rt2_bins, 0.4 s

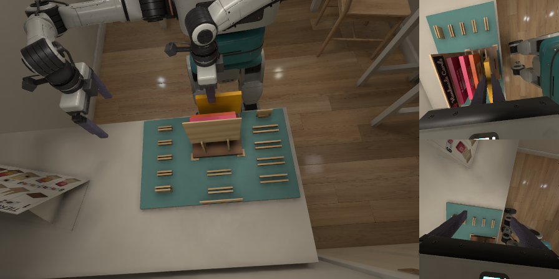R 373 -429 263, 0 0 -100, -100 6 0, 128. L 352 -94 243, 6 1 -100, -100 6 -6, 13. Base. Camera 761 -97 888, -38 -3 -93, 12 99 -8

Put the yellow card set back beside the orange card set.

0 128 128 128 128 128 128 0 139 112 123 128 128 128 237 128 128 128
